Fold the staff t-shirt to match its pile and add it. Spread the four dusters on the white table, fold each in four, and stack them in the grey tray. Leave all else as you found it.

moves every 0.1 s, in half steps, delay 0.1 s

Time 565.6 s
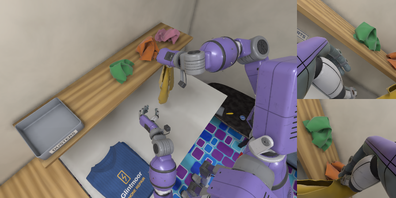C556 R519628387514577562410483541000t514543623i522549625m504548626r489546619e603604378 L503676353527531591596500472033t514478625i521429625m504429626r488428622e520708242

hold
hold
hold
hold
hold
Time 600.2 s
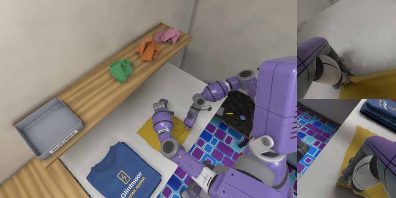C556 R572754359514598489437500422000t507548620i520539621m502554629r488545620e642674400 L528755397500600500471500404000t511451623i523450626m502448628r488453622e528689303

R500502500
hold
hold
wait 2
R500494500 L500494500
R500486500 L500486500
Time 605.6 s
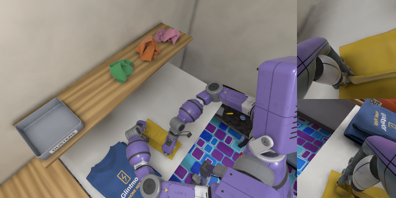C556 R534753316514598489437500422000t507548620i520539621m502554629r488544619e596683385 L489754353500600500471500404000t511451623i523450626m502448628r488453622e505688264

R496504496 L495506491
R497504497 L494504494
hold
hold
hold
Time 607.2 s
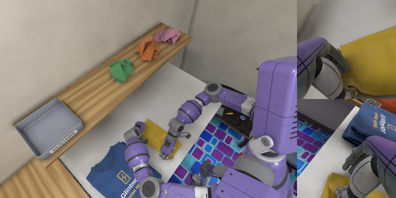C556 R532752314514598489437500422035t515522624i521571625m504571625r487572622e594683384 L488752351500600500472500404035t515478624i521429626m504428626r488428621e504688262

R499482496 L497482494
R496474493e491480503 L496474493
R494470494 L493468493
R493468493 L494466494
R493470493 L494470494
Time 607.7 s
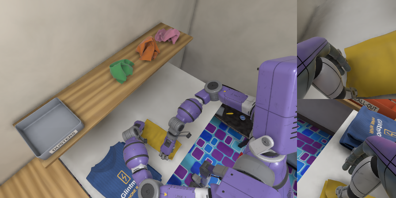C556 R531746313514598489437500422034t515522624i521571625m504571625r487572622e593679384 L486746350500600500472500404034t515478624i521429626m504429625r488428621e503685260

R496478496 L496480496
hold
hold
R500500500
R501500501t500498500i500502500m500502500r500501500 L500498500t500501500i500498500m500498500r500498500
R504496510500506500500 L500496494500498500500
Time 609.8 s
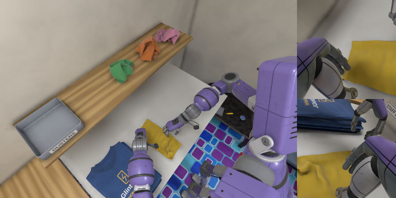C556 R536738343502599487401500486037t515520624i521573625m504573625r487574622e619677397 L492739335505600501514500401037t515479624i521427626m504427625r488427621e501680238

R485512531501532499500 L530510485500476497500
R482512531501534499500 L533512485500474497500
R481516529503534500500e493516493 L534516487500474497500
R481516526503532500500 L534516490500474497500
R485518522503530500500 L530516491500476497500
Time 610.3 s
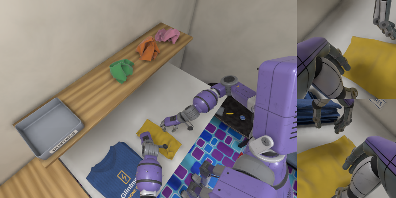C556 R532741350498599488401500516037t515520624i521573625m504573625r487574622e619681395 L500742331507600503536500407037t515479624i521427626m504427625r488427621e504683232

R485518519503532500500 L527518494501476499500
R490520515503530500500 L521518496501478499500
R493518510501524501500 L518518499500482497500
R493520504501514501500 L516520502500490497500
R493522501 L511520503500496500500
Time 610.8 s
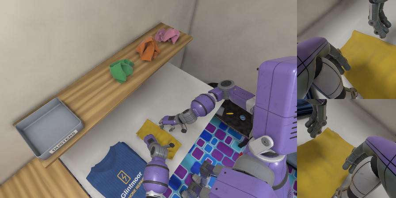C556 R529745354495599490408500540037t515520624i521573625m504573625r487574622e617687392 L507746330509599505553500415037t515479624i521427626m504427625r488427621e507688231

R493524498 L508522503
R493524498 L508524503
R492524497 L508528503
R492526494 L507526502
R493522493 L506522503
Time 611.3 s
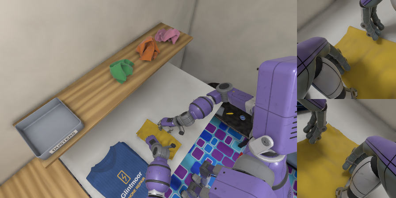C556 R527752354495599491408500540037t515520624i521573625m504573625r487574622e615690390 L509752331508599505553500415037t515479624i521427626m504427625r488427621e509692233

R494516494e490502496 L503516503
R497508497e493498498
R499502499500500500500 L500504500
R500500500
hold
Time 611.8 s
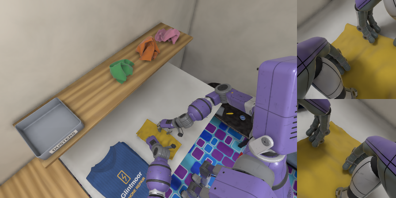C556 R526755353496599491408500540037t515520624i521573625m504573625r487574622e613692388 L509755331508599506553500415037t515479624i521427626m504427625r488427621e510694233

L500498500
L496492501
L490484504503498503500
R500502500 L483476508503498506500e490488504
L477474514504498507500
R500502500 L468480519503496509500
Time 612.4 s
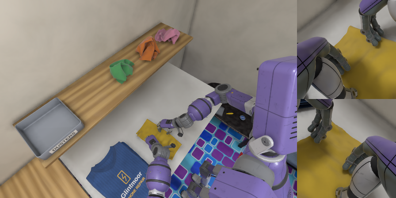C556 R526755353496599491408500540037t515520624i521573625m504573625r487574622e613692388 L508752332507600507554502416037t515479624i521427626m504427625r488427621e509693233

R500502500 L461490523504494510500
L451496530505494511500
R500502500 L443498535508494512500
R500502500 L437498541508494512500
L435498542508494512500
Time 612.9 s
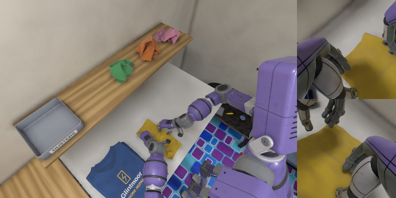C556 R526755353496599491408500540037t515520624i521573625m504573625r487574622e613692388 L496750339497599511557511419037t515479624i521427626m504427625r488427621e508693238

R500502500 L441498540507494513500e498502535
L453500531505494511500
L463504525504496507500
L473510518
R500502500 L478514515501500501500
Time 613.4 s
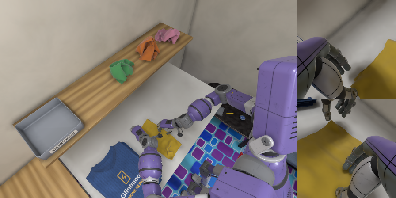C556 R526756353496599491408500540037t515520624i521573625m504573625r487574622e613692388 L482750348488598516559520422037t515479624i521427626m504427625r488427621e508694247

L484518512
L490518507
L494512503
L499508501
hold
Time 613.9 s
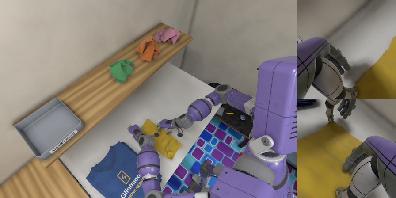C556 R526756353496599491408500540037t515520624i521573625m504573625r487574622e613692388 L478753351488598516559520422037t515479624i521427626m504427625r488427621e509696250

hold
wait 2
R500502500 L500502500
L499504501
R500504500 L499504501
hold
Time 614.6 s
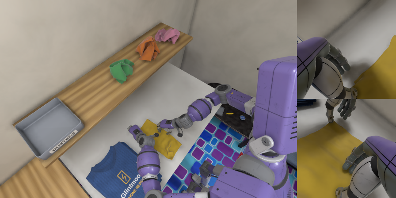C556 R526756353496599491408500540037t515520624i521573625m504573625r487574622e613692388 L478754351488598517559521422037t515479624i521427626m504427625r488427621e509696251

R501504499 L500504500
R500504497
L500504500
R500502500 L497504500
R500504500
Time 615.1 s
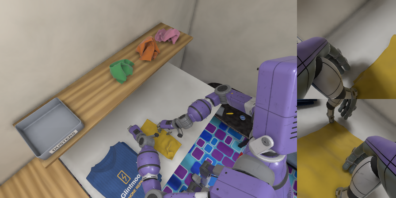C556 R526757353496599491408500540037t515520624i521573625m504573625r487574622e613693388 L478755351488598517559521422037t515479624i521427626m504427625r488427621e509696251

L500504500
R500504500 L501504501
L500504500
hold
hold
L497502503
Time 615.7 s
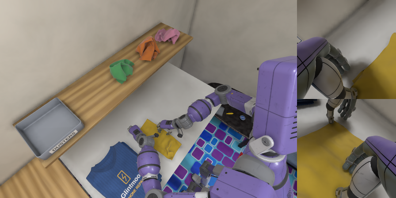C556 R526757353495599491408499540037t515520624i521573625m504573625r487574622e613693387 L478756351488598516559521422037t515479624i521427626m504427625r488427621e509697251

L496502507
L494502508t499501501
L494502508
R500502500 L494502508
L494502508
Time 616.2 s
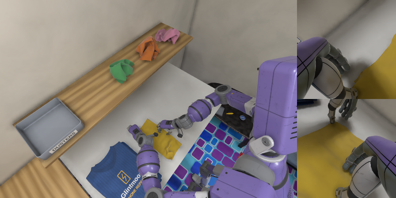C556 R526757353495599491408499540037t515520624i521573625m504573625r487574622e613693387 L477756352488598516559521422038t515480625i521427626m504427625r488427621e509697253

Rm500500501 L493502507t500499500
L493502507
R500504500 L493502507
R500504500 L494502508t501499499
L493502510
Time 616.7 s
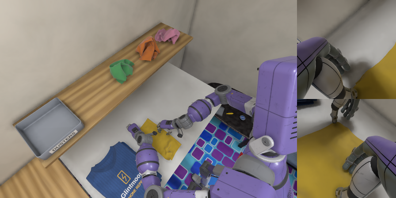C556 R526757353495599491408499540037t515520624i521573625m504573625r487574622e613693387 L476756354488598516559520422038t514480625i521427626m504427625r488427621e509696255

R500502500m499501501 L493500510t501499499
L496500507
L497500503t500499500
hold
hold
Rm500501500 L500494500
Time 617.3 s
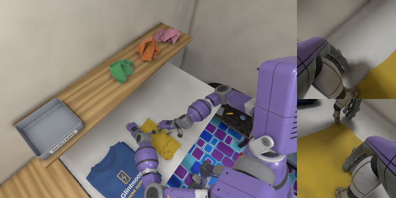C556 R526757353495599491408499540037t515520624i521573625m503572626r487574622e613693387 L474756356488598516559521422037t516479624i521427626m504427625r488427621e509696257

L501486499499502499500t499500501
Rm501501500 L504478496497502497500
L509476492496502498500
Rm501502501 L520478486496504496500
L529480478496504493500
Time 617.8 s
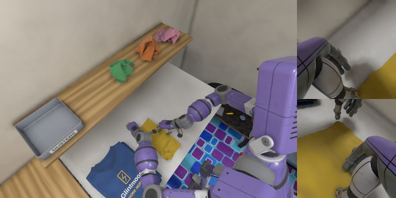C556 R526757353495599491408499540037t515520624i521573625m504573625r487574622e613693387 L476752355489598515558518421037t515479625i521427626m504427625r488427621e508694256

Rm500502501 L548484466496504490500t500500499
L561488456495504489500
L568492452495506489500
L565496455495506489500e498490458
L565504458495504489500e501492463
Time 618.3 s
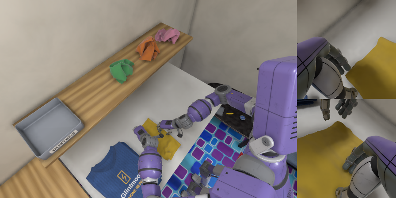C556 R526757353495599491408499540037t515520624i521573625m504573625r487574622e613693387 L490748345498599511556510418037t515479624i521427626m504427625r488427621e507693245

Rm499502501 L565508461495504489500e504498466
L562512463493504490500e506502472
L555514467495504491500e506502478
L540514478496504493500
L527516485497502494500
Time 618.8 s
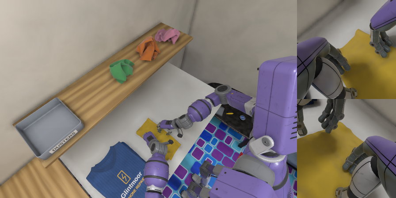C556 R526757353495599491408499540037t515520624i521573625m504573625r487574622e613693387 L505750335506600507554502416037t515479624i521427626m504427625r488427621e508692237

L517516492
L511518495
L506516497
L503512500
Rm500502500 L500506500
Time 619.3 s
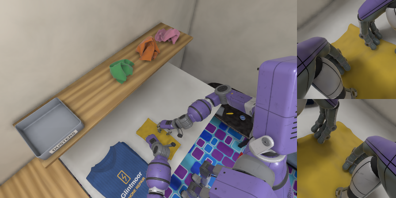C556 R526757353495599491408499540037t515520624i521573625m504573625r487574622e613693387 L509754333508599506554501416037t515479624i521427626m504427625r488427621e509694235

L500504500
hold
Rm501501501
hold
R500504500 L500504500
L500506500
R501506499m500502501 L500508500
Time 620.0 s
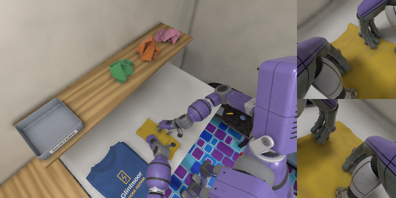C556 R526757353495599491408499540037t515520624i521573625m505573625r487574622e613693387 L509755333508599506554501416037t515479624i521427626m504427625r488426621e510694235

L500508500
L501510501
Rm499502501 L501510501
R500508500 L501508501
L501510499
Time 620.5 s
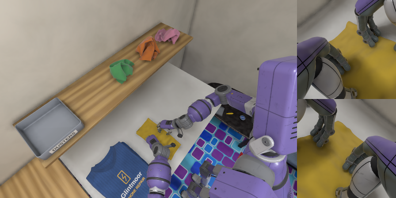C556 R526757353495599491408499540037t515520624i521573625m504573625r487574622e614693387 L509757333508600506554501416037t515479624i521427626m504427625r488427621e510695236

R500506500
Rt500501501m500502502 Lt501500501
L500508500m500500501
R500508500
hold
R501508499 L501508499
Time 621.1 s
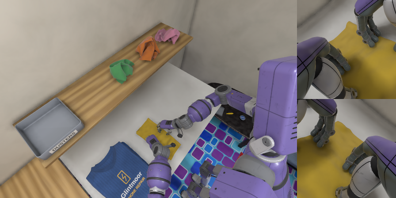C556 R526757353495599491408499540037t515521625i521573625m504573625r487574622e613693387 L509757333508600506554501416037t515479625i521427626m504428625r488427621e510695236

Rt500501499m500503501 Lm500499501
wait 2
R500506500m500503502 Lm499498501
Rt500502500i500498500m500499501r500497500 Lt501496500i500503500m500502501r500502500
Rt500504500i500496500m500496500r500495500 Lt501494500i500506500m500505500r500504500
R500508500t500504500i500496500m500495500r500495500 Lr500504500
Rt500504500i500496500m500495500r500495500 L501508499t500494500i500506500m500505500r500504500
Rt500504500i500496500m500496500r500495500 Lt500494500i500506500m500505500r500504500
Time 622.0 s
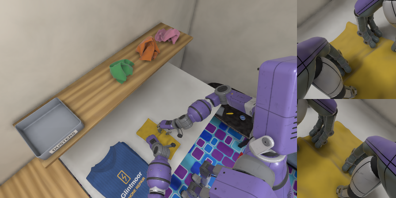C556 R526757353495599491408499540030t515524624i521569625m504569625r487569622e613693387 L509757333508600506554501416028t515476625i521432626m504432625r488430621e510695236

Ri500496500m500496500r500495500 Lt500494499i500506499m500505500r500504500
Rt500504500i500496500m500496501r500495500 Lt500494499i500506499m500505500r500504500
Rt500504500i500496500r500495500 Lt500494499i500505500m500505500r500504500
Rt500504500i500496500m500496501r500495500 Lt500496500m500504500r500504500
Rt500504500i500496500m500496500r500495500 Lt500496500i500504500m500504500r500504500
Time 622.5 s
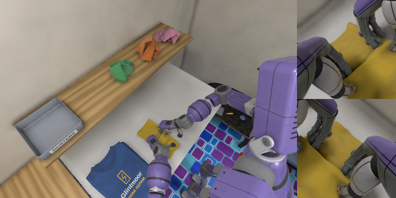C556 R526757353495599491408499540019t515529624i521563625m504564625r487561622e613693387 L509757334508599506554501416013t515469624i521441625m504439625r488437621e510695236

Rt500504500i500496500m500496500r500495500 L500508497499500499500t500496500i500505500m500504500r500504500
Rt500505500i500496500m500496501r500495500 Lt500495500i500505500m500504500r500504500
Rt500505500i500495500r500494500 Lt500495500i500505500m500504501r500504500
R501508501t500505500i500495500m500496501r500494500 Lt500495500i500506500m500504501r500504500
Rt500505500i500495500m500496500r500494500 L499510499t500494500i500506499m500504500r500504500
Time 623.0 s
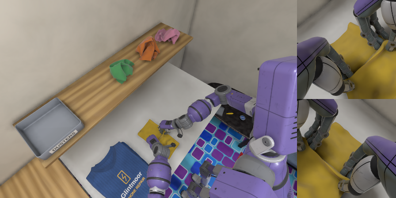C556 R525757353495599491408499540008t515534625i521557625m504558625r487553622e613693387 L510757334508599506553501415005t515465625i521446626m504444625r488443621e510695236

Rt500506500i500494500m500496501r500495500 Lt500493499i500507498m499500500r500504500
Rt499507499i500494499m500501500 L500510497t502481493i499511496m500505498r500508500
Rt499508499i500493498 Lt504465483i497521490m501510495r500507500
Rt500511496i499493497m500497499 L499508499t506454473i496528485m501514493
R501508501t502527488i498483493m500492497
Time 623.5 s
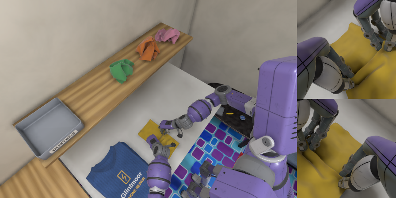C556 R526757353495599491408499540003t516537626i521553626m504557625r487547622e613693387 L510757334509599506553501415000t515462625i522448626m505448625r488452622e510695236

Rt505540477i497474487m500487494
Rt506544473i498471485m501488494
L497510497i496529485m502513494
Lt507457474
Rt505542474 L497508497i496529484
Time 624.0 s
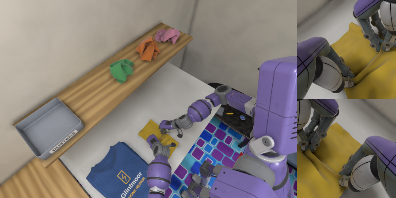C556 R526757353495599491408499540000t516540624i522554626m506553624r487547622e613693387 L510757334509599506553501415000t515461624i522449626m502450624r488453621e510695236

Lt507455473
R500506500 L497510497
L499510499
R500508500t505543474m499488494
R500508500
L500508497
R500508500i496470485
L500510497
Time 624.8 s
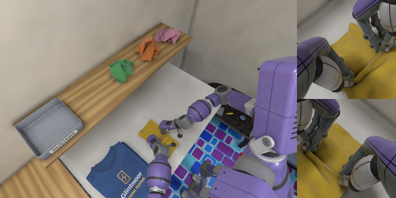C556 R526757352495599491408499540000t516540624i522554627m504553624r487547622e613693387 L510757334509599506553501415000t515460624i522449626m502450624r488453621e510695236

Ri496470484m501488494
Rt506544474m501487494
hold
R500506500
Ri496470484
R500508500
